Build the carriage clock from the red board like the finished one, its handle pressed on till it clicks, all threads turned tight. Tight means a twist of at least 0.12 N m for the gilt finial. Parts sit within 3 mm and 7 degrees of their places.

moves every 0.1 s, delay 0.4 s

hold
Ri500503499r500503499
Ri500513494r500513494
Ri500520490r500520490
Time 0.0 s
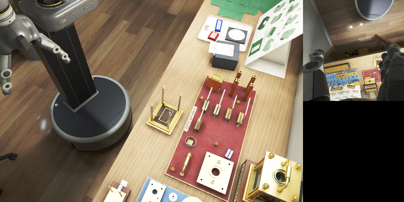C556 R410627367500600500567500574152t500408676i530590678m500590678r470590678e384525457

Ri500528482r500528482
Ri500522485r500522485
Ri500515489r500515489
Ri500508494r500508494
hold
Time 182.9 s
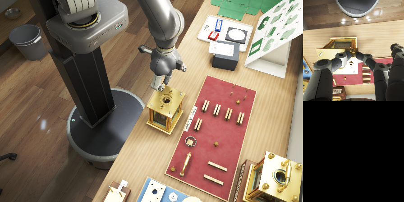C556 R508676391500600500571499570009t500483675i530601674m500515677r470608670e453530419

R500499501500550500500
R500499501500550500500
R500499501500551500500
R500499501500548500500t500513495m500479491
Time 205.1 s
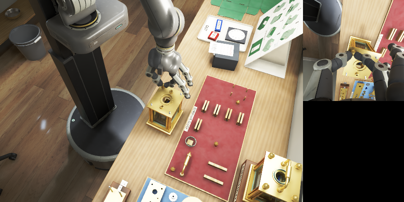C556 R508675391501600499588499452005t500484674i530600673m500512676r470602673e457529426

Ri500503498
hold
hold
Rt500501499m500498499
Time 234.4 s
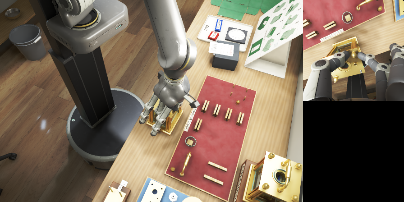C556 R513676361500600500428500431021t500477676i530605672m500521678r470607671e474538421

R499500500501449500500
R500500500501449500500i500505496r500502499
R500500500500449500500
R500500500500449499500i500505496
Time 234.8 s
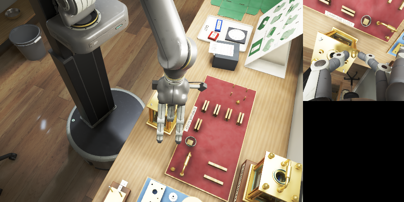C556 R513676361500600500510500401022t500477676i530620662m500522678r470623658e468537415

R500500500500449500500i500502498
R499500500500449500500
R500500500500449500500i500501499
R500500500500449500500
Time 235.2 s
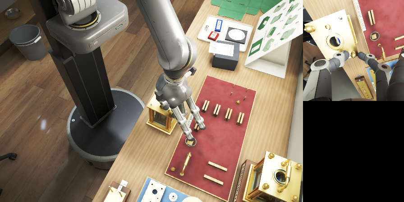C556 R513676361500600500578500438022t500477676i530624658m500522678r470625657e463537410

R500500500500449500500i500503497
R500500500500458500500t500504500i500502498m500495500
R500500500500476500500
R500500500500490500500t500504500m500495500
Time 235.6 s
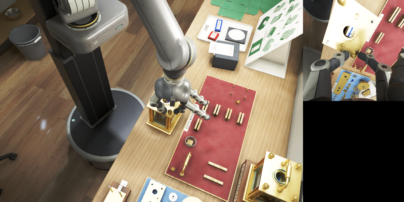C556 R513676361500600500600500503022t500477676i530622659m500522678r470625657e460537407

Rt500505500m500495500
Rt500499500m500495500
Rt500501500m500499500
Rt500507497i500501499m500490495r500498502
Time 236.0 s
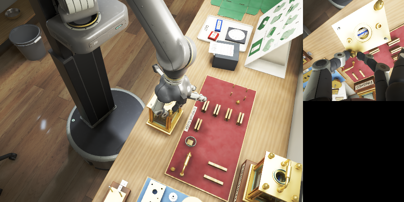C556 R513676361500600500585500553015t500479676i530622659m500517678r470625657e456538404

R500500500500512500500t500515494i500498502m500480490r500495505
R500500500500533500500t500520491i500494505m500473486r500492507
R500500500500548500500t500519492i500492506r500492507
R500499500500552500500i500491506r500492506
R500499500500552500500i500494504r500491506
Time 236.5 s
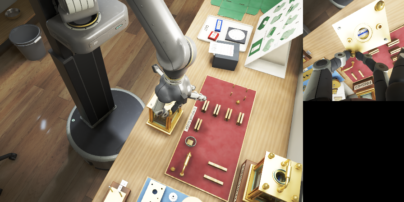C556 R513676361500600500588500547011t500481676i530621661m500515677r470623658e457537404

R500500501500553500500i500498501r500493505
R500499501500552500500r500492505
R500499501500552500500i500503498r500492505
R500500501500552500500
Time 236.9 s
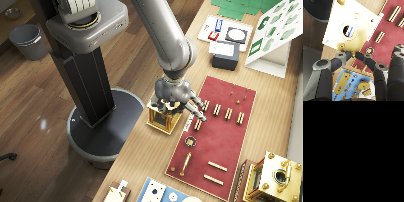C556 R512676361500600500598500482009t500482675i530609670m500514677r470614666e460537407

R500499501500552500500r500495503
R501499501500552500500
R501500501500552500500
R501499501500552500500
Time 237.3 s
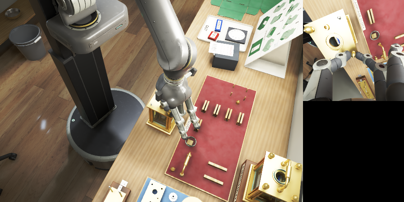C556 R512676361500600500545500411009t500482675i530604673m500515677r470604672e466537413

R501499501500552500500
R501500501500552500500
R501500501500552500500e509501510
R501499501500552500500
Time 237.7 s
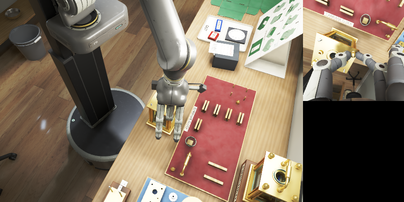C556 R512676361500600500467500406009t500482675i530604673m500515677r470601674e471537417

R501499501500552500500
R501500501500552500500
R501500501500552500500
R501499501500542500500t500508497i500502499m500485494
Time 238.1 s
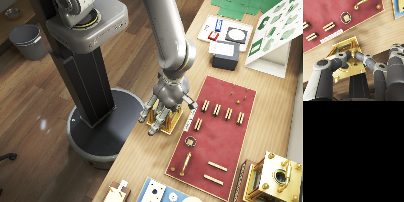C556 R512676361500600500409500459009t500482675i530604673m500515677r470601674e475538422

R501499501500523500500t500499500i500501500m500499500
Rt500498500m500501500
R501500500500499501500t500497500i500499500m500502500
R501500500500485501500t500497500m500502499
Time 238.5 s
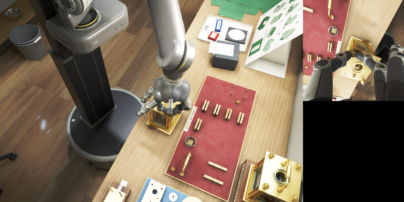C556 R512676361501600500405501532010t500483675i530605673m500515678r470601674e481540427

R500501500500465500500i500502499m500502499r500502499
R499500500500452500500m500502499
R499500500500448500500r500501499
R500500500500448500500t500499500i500509494m500501500r500508495
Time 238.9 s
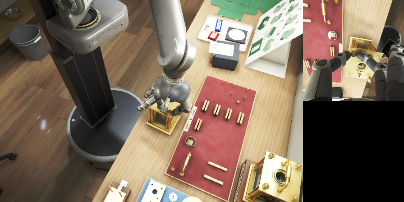C556 R513676361500600500404500530016t500480675i530601675m500519678r470601674e481540427

R500500500500449500500i500512492r500513491
R500499500500449499500t500498501i500517487m500501501r500515490
R500499500501449500500i500514490r500513490
R500500500500449500500i500508494r500510492
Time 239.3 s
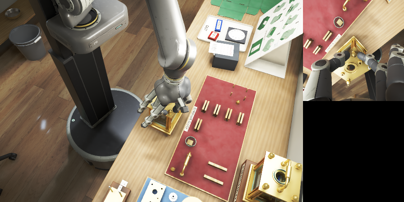C556 R513676361500600500407500464019t500478675i530604673m500521677r470602673e477539423

R500500500500448500500t500499500i500505496r500507494
R499500500500448500500i500506495
R500500500500449500500
R500500500500449500500r500501499
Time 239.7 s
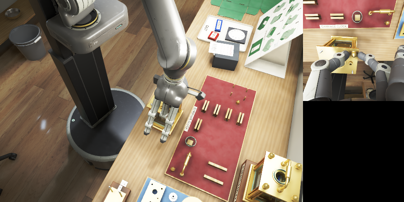C556 R513676361500600500461500408022t500477676i530618663m500522678r470619662e471537418

R500500500500449500500
R499500500500449500500
R499500500500449500500
R500500500501449500500
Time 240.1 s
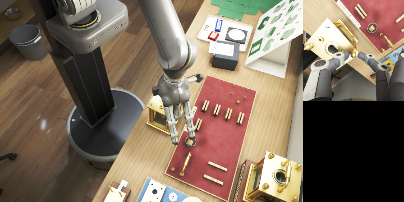C556 R513676361500600500539500408022t500476676i530623658m500522678r470624658e467537414

R500500500500449500500
R500500499500449500500
R500500500500449500500
R500500500500459500500t500505500m500495500
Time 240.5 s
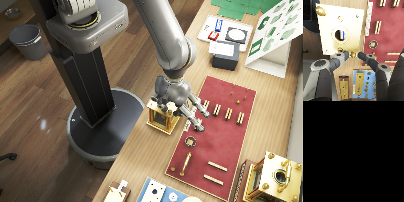C556 R513676362500600500596500473022t500476676i530624658m500522678r470625657e461537408

R499500500500476500500
R500500500500490500500m500495500
Rt500505500m500495500
R500500500500500500500t500499500m500495500
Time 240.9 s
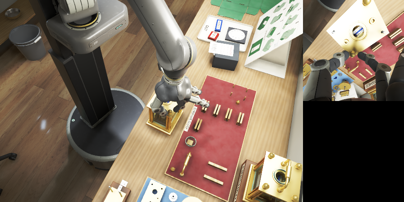C556 R513676361500600500589500545021t500477676i530624658m500521678r470625657e456537404

Rt500501500m500499500
Rt500508497i500499500m500489495r500497502
R500500500500512500500t500515494i500496503m500479490r500493506
R500500500500534500500t500520491i500492506m500472485r500493506
R500500500500548500500i500493506r500492506
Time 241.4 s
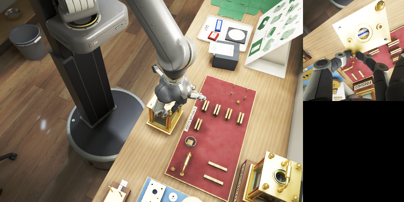C556 R513676361500600500585500553013t500479676i530624658m500516679r470625657e456538403

R500500501500552500500t500519492i500495504m500472486r500492506
R500499501500552500500i500497502r500492506
R500499501500552500500i500497502r500492505
R500500501500552500500r500492505
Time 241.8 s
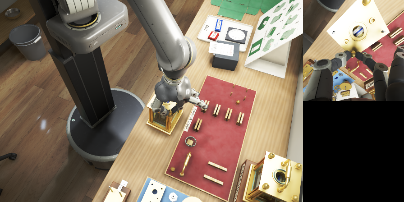C556 R512676361500600500599500512009t500482675i530612667m500515678r470617663e459537406

R501500501500552500500i500497502r500492505
R501499501500552500500r500492505
R501499501500553500500r500492504
R501500501500552500500
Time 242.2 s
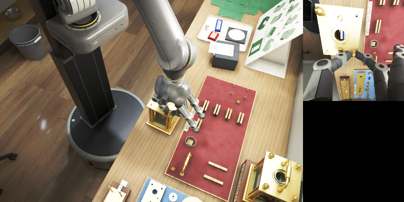C556 R512676361500600500583500444009t500482675i530609669m500515678r470609669e462537409

R501500501500552499500
R501499501500552499500r500496501
R501499501500552500500
R501500501500552500500
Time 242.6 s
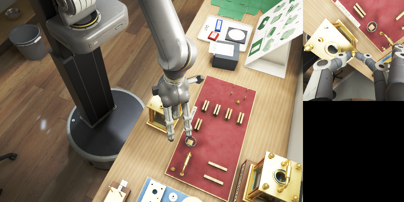C556 R512676361500600500507500400009t500482675i530607671m500515678r470598675e468537415

R501500501500552500500e510502509
R501500501500552500500
R501500501500552500500
R501500501500552500500
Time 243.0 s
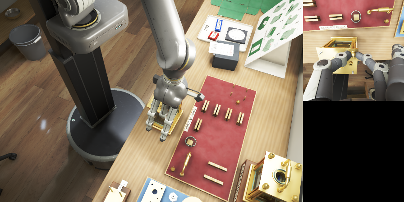C556 R512676361500600500432500427009t500483675i530607671m500515678r470594676e473538420

R501500501500552500500
R501500501500542500500t500509497m500485494
R501500501501523500500t500499500m500499500
R501500500t500498500m500501500
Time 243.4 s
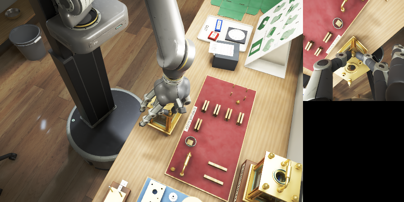C556 R512676361501600500401501488009t500483675i530607671m500515678r470594676e477538423

R501500500500499500500t500497500m500502500
R501500501500485500500t500496499m500503499
R500500501500465500500t500496500i500501499m500503499r500502499
R499500499499452500500t500498500m500503499
